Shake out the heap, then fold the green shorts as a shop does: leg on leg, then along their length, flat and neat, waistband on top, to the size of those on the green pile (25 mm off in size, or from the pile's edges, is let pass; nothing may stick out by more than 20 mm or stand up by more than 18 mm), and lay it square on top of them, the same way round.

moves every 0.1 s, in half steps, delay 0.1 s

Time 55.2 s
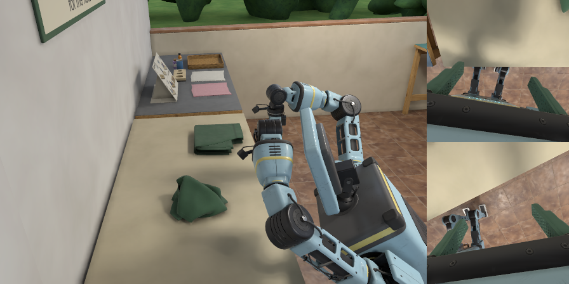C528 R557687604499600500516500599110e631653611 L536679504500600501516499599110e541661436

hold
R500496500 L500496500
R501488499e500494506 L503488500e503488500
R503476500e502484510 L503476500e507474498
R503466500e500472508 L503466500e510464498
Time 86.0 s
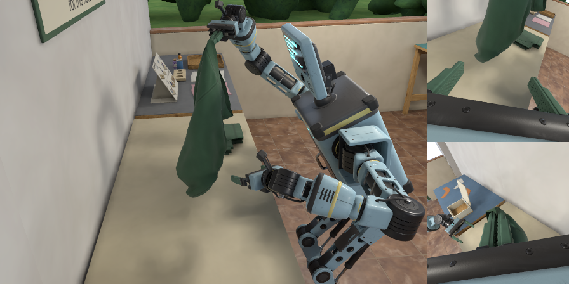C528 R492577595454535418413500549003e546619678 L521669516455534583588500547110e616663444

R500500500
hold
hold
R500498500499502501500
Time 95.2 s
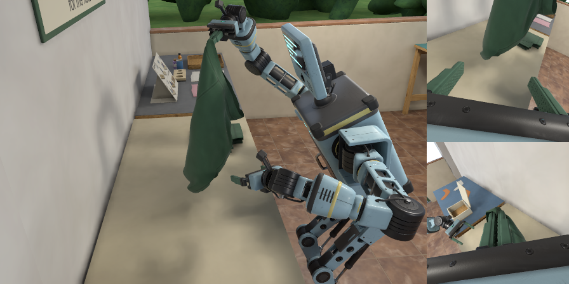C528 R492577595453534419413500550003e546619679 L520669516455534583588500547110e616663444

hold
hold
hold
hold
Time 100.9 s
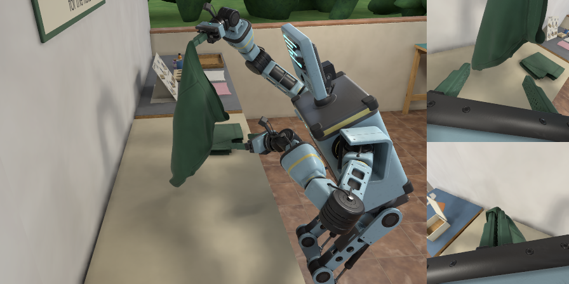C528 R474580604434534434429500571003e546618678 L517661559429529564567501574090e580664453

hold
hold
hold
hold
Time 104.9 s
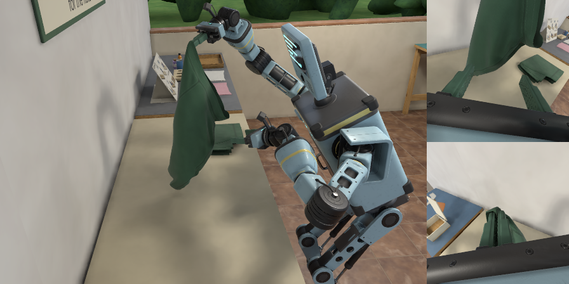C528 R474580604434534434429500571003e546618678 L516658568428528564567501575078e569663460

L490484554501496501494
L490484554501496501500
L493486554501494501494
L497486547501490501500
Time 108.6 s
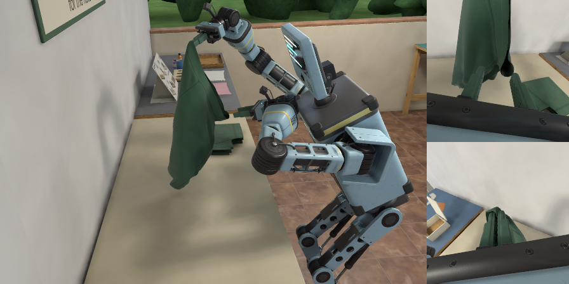C528 R474580604434534434429500571003e546618679 L515649600411526538539501592044e537649508

hold
hold
hold
hold
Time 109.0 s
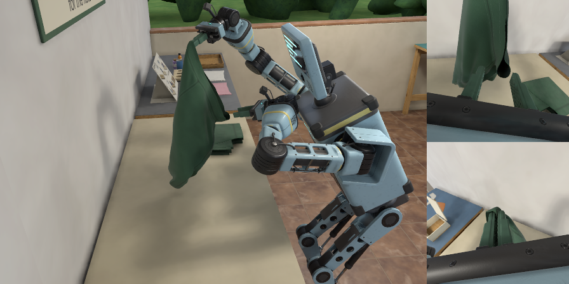C528 R474580604434534434429500571003e546618679 L515649600411526538539501592044e537649508

hold
hold
hold
hold
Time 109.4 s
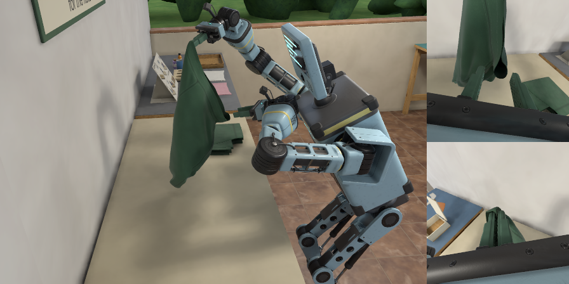C528 R474580604434534434429500571003e546618679 L515649600411526538539501592044e537649508

hold
hold
hold
hold
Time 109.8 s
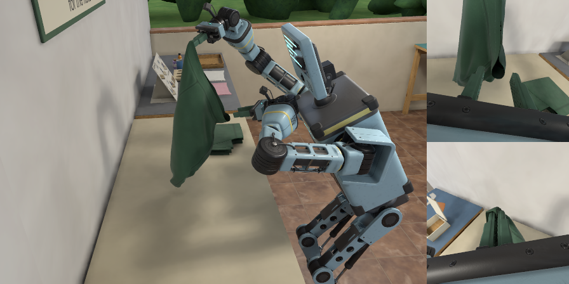C528 R474580604434534434429500571003e546618679 L515649600411526538539501592044e537649508

hold
hold
hold
hold
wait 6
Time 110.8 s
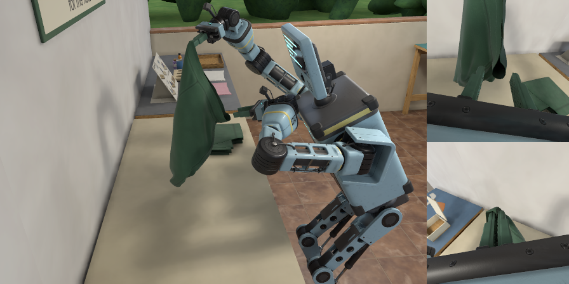C528 R474580604434534434429500571003e546618679 L515649600411526538539501592044e537649508

hold
hold
hold
hold
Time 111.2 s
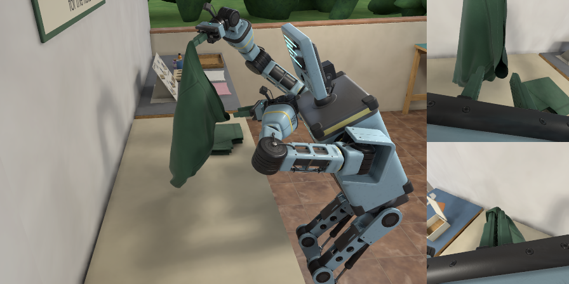C528 R474580604434534434429500571003e546618679 L515649600411526538539501592044e537649508

hold
hold
hold
hold
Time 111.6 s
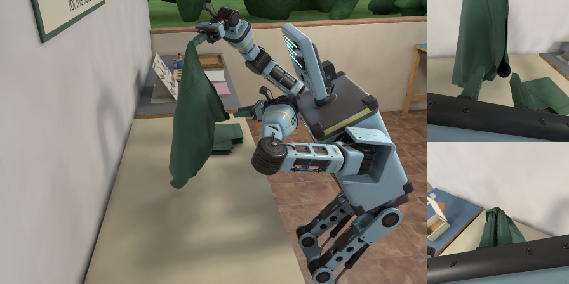C528 R474580604434534434429500571003e546618679 L515649600411526538539501592044e537649508

hold
hold
hold
hold
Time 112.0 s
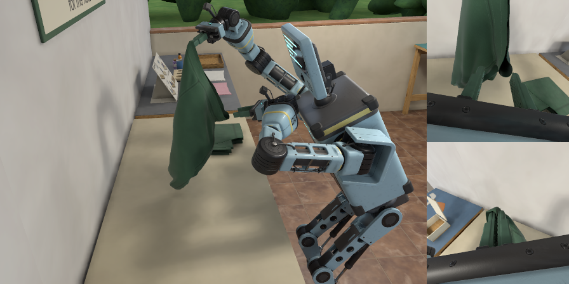C528 R474580604434534434429500571003e546618679 L515649600411526538539501592044e537649508

hold
hold
hold
hold
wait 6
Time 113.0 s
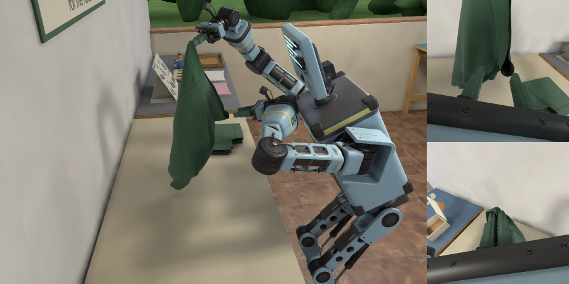C528 R474580604434534434429500571003e546618679 L515649600411526538539501592044e537649508

hold
hold
hold
hold
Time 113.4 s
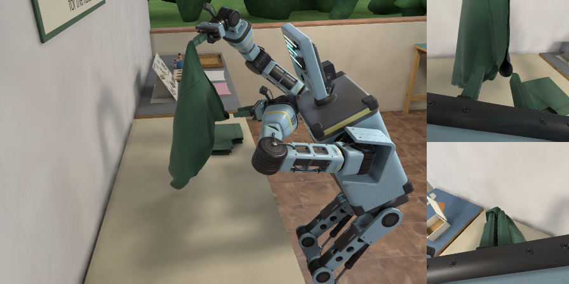C528 R474580604434534434429500571003e546618679 L515649600411526538539501592044e537649508

hold
hold
hold
hold
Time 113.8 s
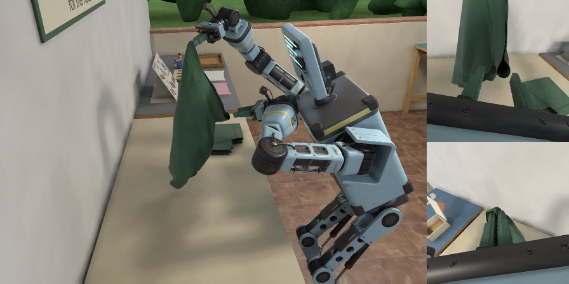C528 R474580604434534434429500571003e546618679 L515649600411526538539501592044e537649508

hold
hold
hold
hold
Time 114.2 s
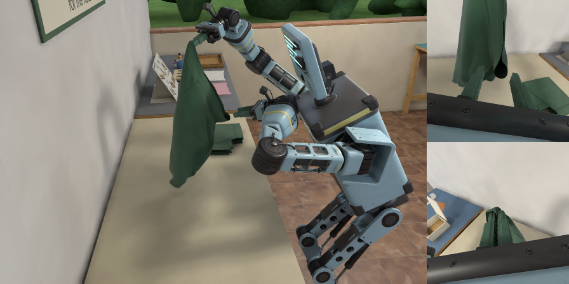C528 R474580604434534434429500571003e546618679 L515649600411526538539501592044e537649508

hold
hold
hold
hold
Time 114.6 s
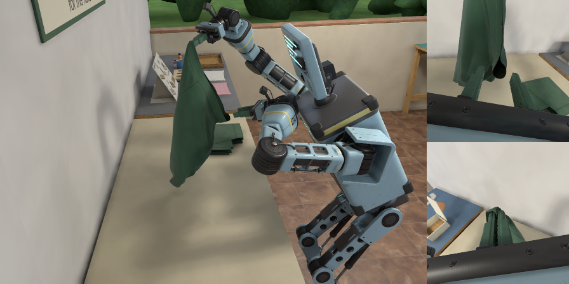C528 R474580604434534434429500571003e546618679 L515649600411526538539501592044e537649508

hold
hold
hold
hold
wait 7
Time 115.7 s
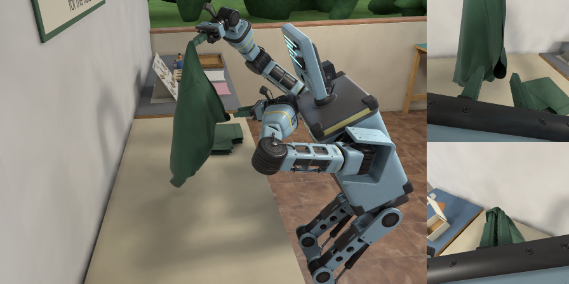C528 R474580604434534434429500571003e546618679 L515649600411526538539501592044e537649508

hold
hold
hold
hold
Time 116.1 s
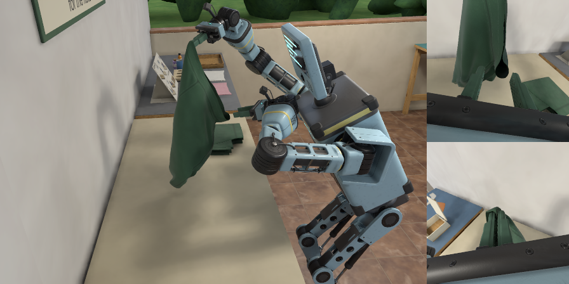C528 R474580604434534434429500571003e546618679 L515649600411526538539501592044e537649508

hold
hold
hold
hold
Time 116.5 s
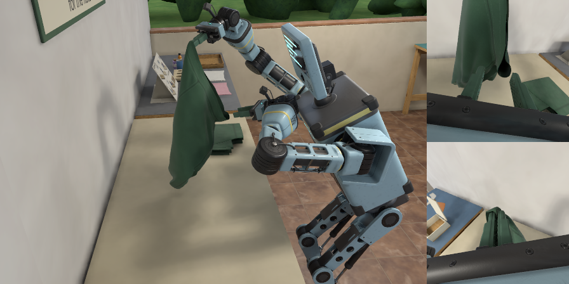C528 R474580604434534434429500571003e546618679 L515649600411526538539501592044e537649508

hold
hold
hold
hold
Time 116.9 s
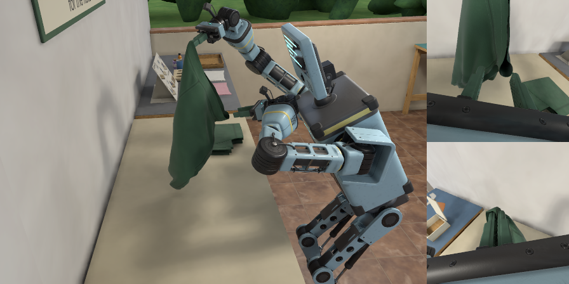C528 R474580604434534434429500571003e546618679 L515649600411526538539501592044e537649508

hold
hold
hold
hold
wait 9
